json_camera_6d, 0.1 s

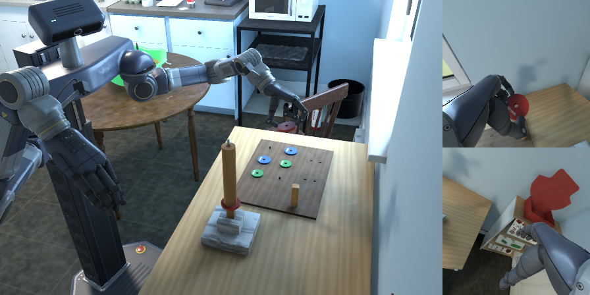R -243 87 791, 4 83 56, 84 28 -46, 96, tips 15 -12 123, 21 106 124, 4 106 125, -13 107 122, -28 104 102. L 194 -61 1183, 6 100 2, -93 4 36, 32, tips 16 -14 111, 16 -78 110, 6 -45 63, -10 -44 56, -22 -42 51. Base. Camera 933, -4 -83 -56
{"right": {"position": [-0.243, 0.087, 0.791], "rotation": [0.538, -0.491, 0.685, 0.842, 0.276, -0.464], "gripper": 0.096, "thumb": [0.015, -0.012, 0.123], "index": [0.021, 0.106, 0.124], "middle": [0.004, 0.106, 0.125], "ring": [-0.013, 0.107, 0.122], "little": [-0.028, 0.104, 0.102]}, "left": {"position": [0.194, -0.061, 1.183], "rotation": [-0.362, 0.038, -0.932, -0.931, 0.045, 0.363], "gripper": 0.032, "thumb": [0.016, -0.014, 0.111], "index": [0.016, -0.078, 0.110], "middle": [0.006, -0.045, 0.063], "ring": [-0.010, -0.044, 0.056], "little": [-0.022, -0.042, 0.051]}, "base": [0.000, 0.000, 0.000]}

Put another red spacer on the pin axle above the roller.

{"right": {"position": [-0.243, 0.087, 0.791], "rotation": [0.538, -0.492, 0.684, 0.842, 0.277, -0.463], "gripper": 0.096, "thumb": [0.015, -0.012, 0.123], "index": [0.021, 0.106, 0.124], "middle": [0.004, 0.106, 0.125], "ring": [-0.013, 0.107, 0.122], "little": [-0.028, 0.104, 0.102]}, "left": {"position": [0.153, -0.070, 1.150], "rotation": [-0.452, 0.038, -0.891, -0.890, -0.089, 0.447], "gripper": 0.017, "thumb": [0.015, -0.022, 0.110], "index": [0.017, -0.071, 0.108], "middle": [0.006, -0.045, 0.064], "ring": [-0.010, -0.044, 0.056], "little": [-0.022, -0.041, 0.052]}, "base": [0.000, 0.000, 0.000]}
